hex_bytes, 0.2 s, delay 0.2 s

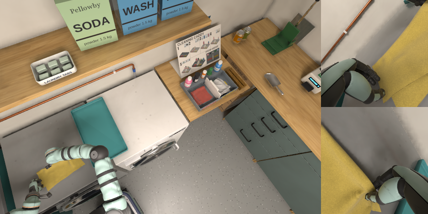R -549 1207 148, 30 92 -26, -49 38 79, 0, tips 13 32 105, 19 41 105, 3 41 105. L -697 1219 -23, -11 98 15, 60 19 -78, 19, tips 13 -25 104, 18 -56 106, 3 -57 105. Base. Camera 1234, 4 92 39, 100 -4 0

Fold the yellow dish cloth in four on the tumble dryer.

800800800800800800FFF80080080080080080080080080080884B7F8800800800AC880180E802800800800800800800800800800
